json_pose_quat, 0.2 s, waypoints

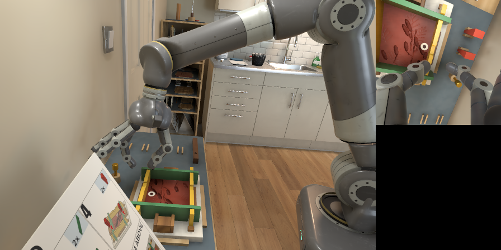R 604 121 131, 5 22 -97, 83 53 16, 28, tips 0 -27 176, 30 122 159, 0 25 178, -30 124 157. Base. Camera 327 604 488, 28 -87 -40, -94 -34 8
{"arm": {"position": [0.604, 0.121, 0.131], "rotation": [0.031, -0.470, -0.875, -0.111], "gripper": 0.028, "thumb": [0.000, -0.027, 0.176], "index": [0.030, 0.122, 0.159], "middle": [0.000, 0.025, 0.178], "ring": [-0.030, 0.124, 0.157]}, "base": [0.000, 0.000, 0.000]}

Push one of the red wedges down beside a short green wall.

{"arm": {"position": [0.611, 0.127, 0.130], "rotation": [0.027, -0.399, -0.911, -0.099], "gripper": 0.029, "index": [0.030, 0.126, 0.156]}}
